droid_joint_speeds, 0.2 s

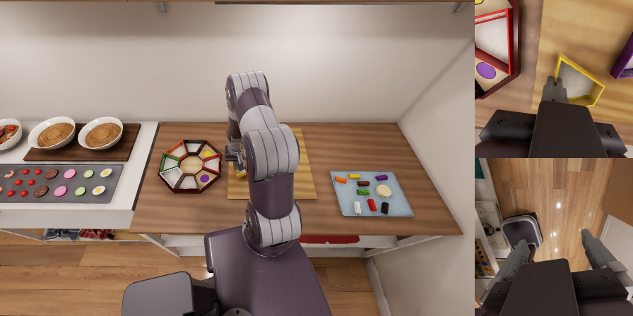R joints 39 27 11 98 0 44 -39, 380 -444 253, 0 0 -100, 0 -100 0, 94. L joints 91 32 43 91 0 14 -12, 52 539 72, 0 1 -100, 98 -19 0, 2. Torso joints 761. Base. Head 78 56. Camera -45 70 845, 12 55 -83, 98 -21 0

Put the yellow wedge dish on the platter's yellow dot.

[0.00, -0.01, 0.00, 0.00, 0.00, 0.00, 0.00, 0.00, 0.07, -0.06, -0.12, -0.04, 0.01, 0.20, -0.80, 1.00, 0.000, 0.000, 0.000, 0.00, 0.00, 0.00]
